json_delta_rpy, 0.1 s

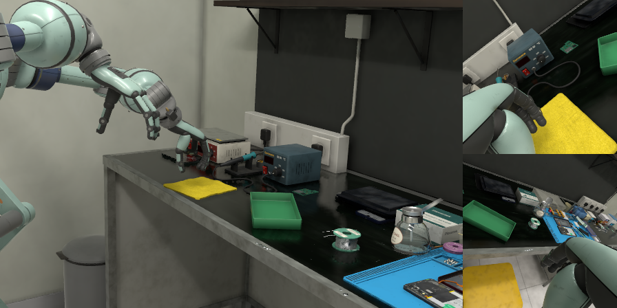R 482 15 227, 0 0 -100, 100 0 0, 96, tips 15 -12 123, 21 106 124, 4 106 125, -13 107 122. L 530 355 67, 0 0 -100, -68 -73 0, 44, tips 15 -18 124, 24 -77 125, 6 -76 125, -10 -40 66. Camera 911 -1066 460, -18 95 -23, 98 20 4

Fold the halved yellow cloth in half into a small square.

{"left": {"position": {"x": -0.3, "y": 0.0, "z": 1.2}, "rotation": {"roll": -0.1, "pitch": -0.2, "yaw": 1.4}, "grip": 0.47, "thumb": {"thumb_x": 1.0, "thumb_y": -1.0, "thumb_z": -0.1}, "index": {"index_x": 0.0, "index_y": 1.8, "index_z": 0.0}, "middle": {"middle_x": -1.0, "middle_y": -0.1, "middle_z": -0.2}}}
